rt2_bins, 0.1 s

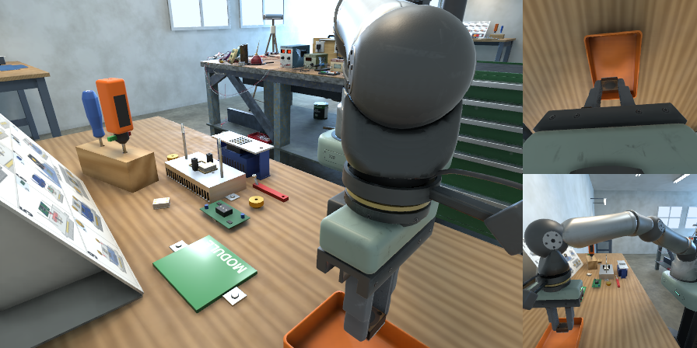R 651 376 67, 0 0 -100, 100 -1 0, 29. Base. Camera 875 474 321, -61 -67 -42, -73 68 -2

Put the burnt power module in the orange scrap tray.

0 132 130 125 128 128 128 255 128 128 128
